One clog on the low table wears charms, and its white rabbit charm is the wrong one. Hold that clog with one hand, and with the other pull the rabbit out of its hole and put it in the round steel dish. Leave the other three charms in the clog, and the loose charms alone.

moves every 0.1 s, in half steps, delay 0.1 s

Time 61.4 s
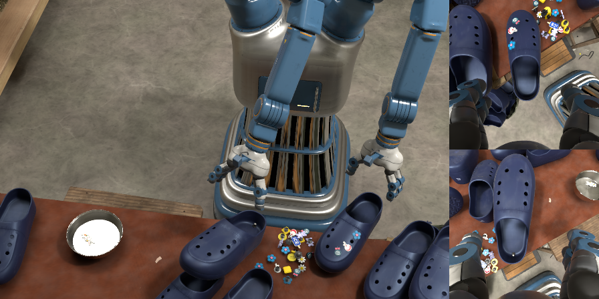C550 R508857517464581453422501563115t500429616i515570617m485569617e549760593 L594861531481594472422503562103t500564616i515438618m484438618e617742582

R507558462503500495500e477556467
R499560463503500497500e473558468
R489560466
R486556469
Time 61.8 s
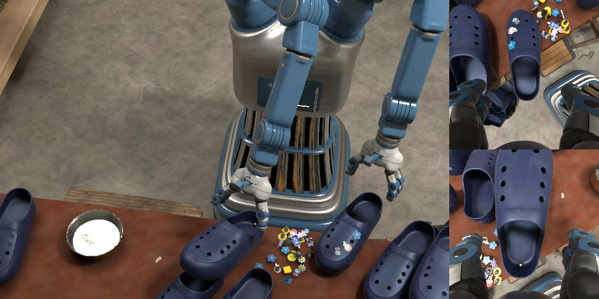C550 R509870509466583456422501563115t500429616i515570617m485569617e544774586 L594861531481594472422503562103t500564616i515438618m484438618e617741581

R487542477
R490526487
R494512495
R497502499
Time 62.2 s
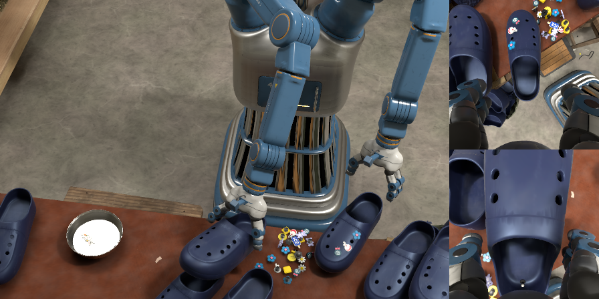C550 R506879504466583456422502563115t500429616i515570617m485569617e541781583 L594861531481594472422503562103t500564616i515438618m484438618e617741581

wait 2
Rt500502500i500497500m500497500
Rt500506500i500494500m500495500
Rm500495500
Rt500505500i500495500m500495500
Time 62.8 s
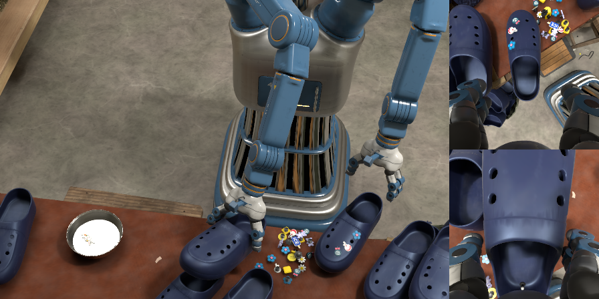C550 R506879504466583455422502563111t500433616i515565617m485566618e541781583 L594861531481594472422503562103t500564616i515438618m484438618e617741581

Rt500505500i500495500m500495500
Rt500505500i500495500m500496500
Rt500505500i500495500m500496500
Rt500505500i500495500m500496500
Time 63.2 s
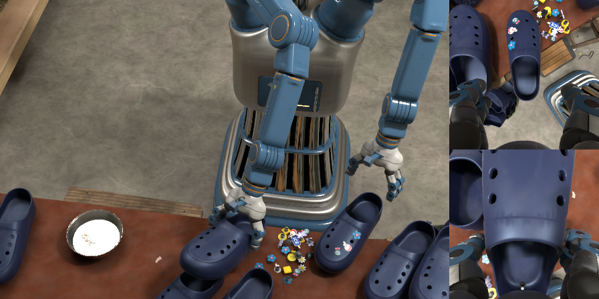C550 R506879504466583455422502563098t500439616i515559617m485560618e541781583 L594861531481594472422503562103t500564616i515438618m484438618e617741581

Rt500499500i499500500m500496500
Rt500499500m500496500
Rt500505501i500496501
Rt500517501i500487501m500490501
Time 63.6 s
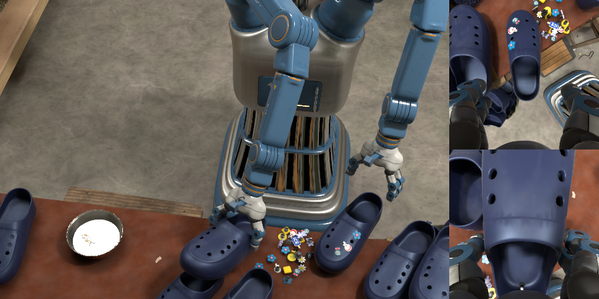C550 R506879504466583455422502563097t500439616i515560617m485557617e541781583 L594861531481594472422503562103t500564616i515438618m484438618e617741581

Rt500527500i500479501m500482501
Rt500529498i500477500m500479500
Rt500529498i500476500m500478500
hold
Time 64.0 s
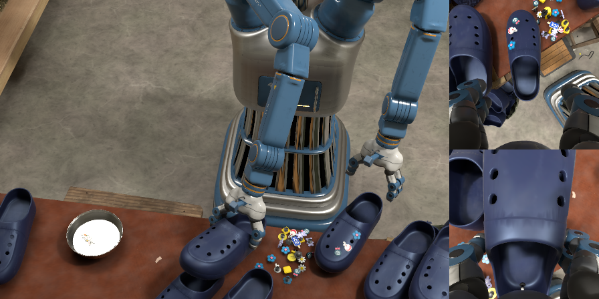C550 R506879504466583455422502563093t500442616i515559617m485557617e541781583 L594861531481594472422503562103t500564616i515438618m484438618e617741581

Ri500475500
hold
hold
hold
hold
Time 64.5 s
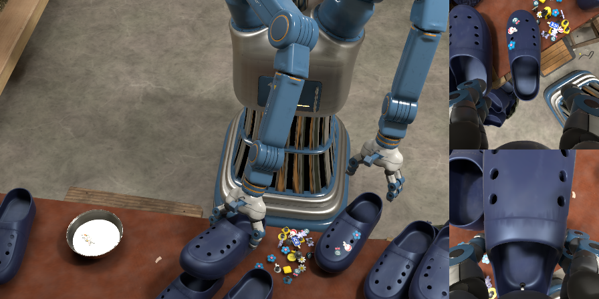C550 R506879504466583455422502563093t500442616i515559617m485557618e541781583 L594861531481594472422503562103t500564616i515438618m484438618e617741581

hold
hold
hold
hold
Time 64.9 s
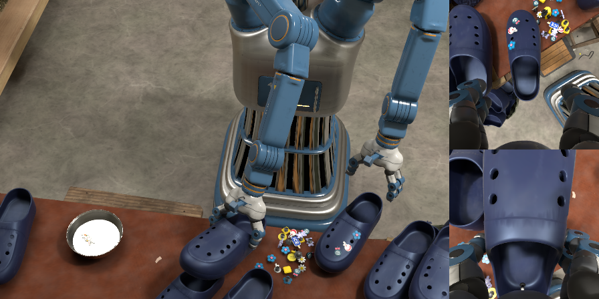C550 R506879504466583455422502563093t500442616i515559617m485557618e541781583 L594861531481594472422503562103t500564616i515438618m484438618e617741581

hold
R500494500
R500488500
R497486499500498500500
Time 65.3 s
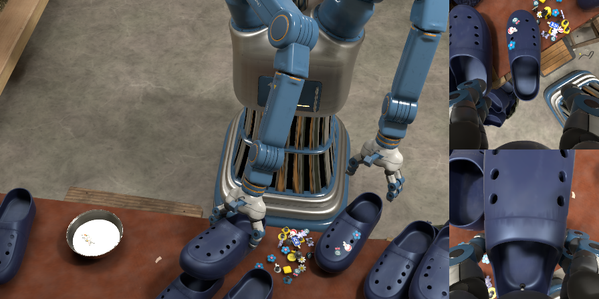C550 R506878504466583455422502563093t500442616i515559617m484557617e541780583 L594861531481594472422503562103t500564616i515438618m484438618e617741581

R494488500498496501500
R492494500496494501500
R494498500496494501500
R496502499499496503500
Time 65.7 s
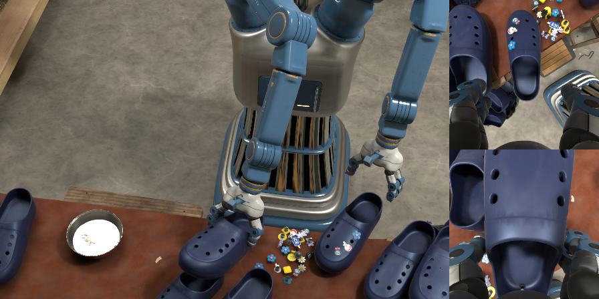C550 R504877504468582453420502559093t500442616i514559617m484557617e539778583 L594861531481594472422503562103t500564616i515438618m484438618e617741581

R497506499
R500506500
R501504502
R501502502m502478500
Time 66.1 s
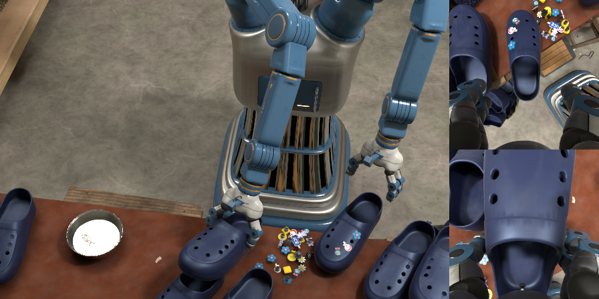C550 R504878504467582453419502559093t500442616i515559617m484557617e539780583 L594861531481594472422503562103t500564616i515438618m484438618e617741581

hold
hold
R500502500t500521500i500481501m501483501
R500500500t500507501i500494501m500494501
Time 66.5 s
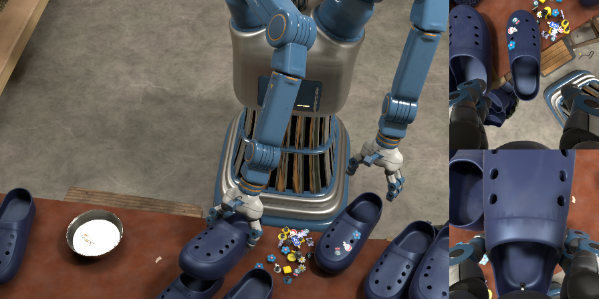C550 R504878504467582453419502559093t500442616i515559617m485557617e539780583 L594861531481594472422503562103t500564616i515438618m484438618e617741581

Rt500499500i500501500m499500500
Rt500499500m500501500
Rt500498500i500502500m500502500
Rt500498500i500502500m500502500
Rt500497500i500504500m500503500
Rt500497500i500503500m500503500
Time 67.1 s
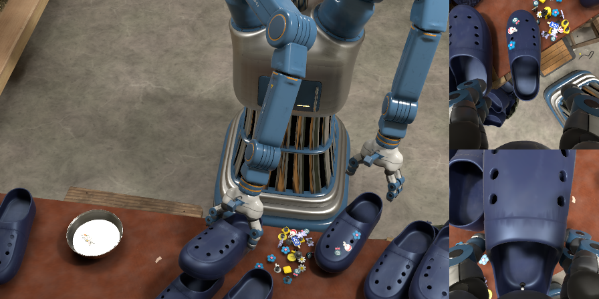C550 R504878504467582453419502559099t500439616i515562617m485560617e539780583 L594861531481594472422503562103t500564616i515438618m484438618e617741581

Ri500501500m500502500
Ri500499500
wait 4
Rm500501500
hold
hold
Rt500495500i500505500m500505500
Rt500494501i500506501m500507500
Ri500506500
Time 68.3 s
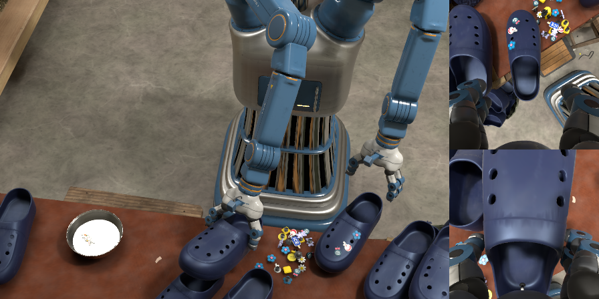C550 R504878504467582453419502559108t500434616i515565617m485565617e539780583 L594861531481594472422503562103t500564616i515438618m484438618e617741581

Rt500496500
hold
hold
R502492506
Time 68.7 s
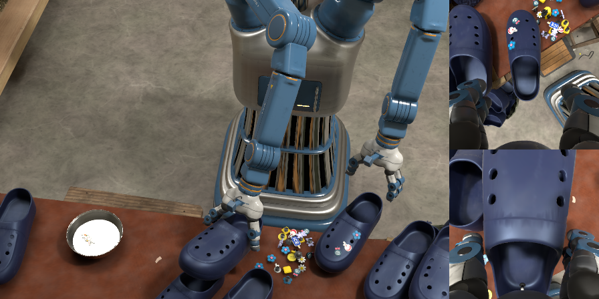C550 R504878504467582453419502559115t500429616i515569617m485570617e539780583 L594861531481594472422503562103t500564616i515438618m484438618e617741581

R508480512
R513462521
R516446531
R509440537
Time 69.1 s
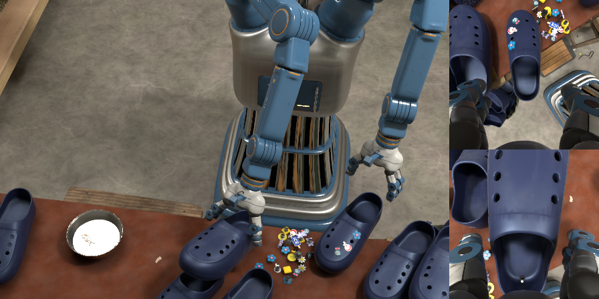C550 R506873508467582453419502559115t500429616i515569617m485570617e542771586 L594861531481594472422503562103t500564616i515438618m484438618e617741581

R495440539
R481442539
R468446539
R459450538
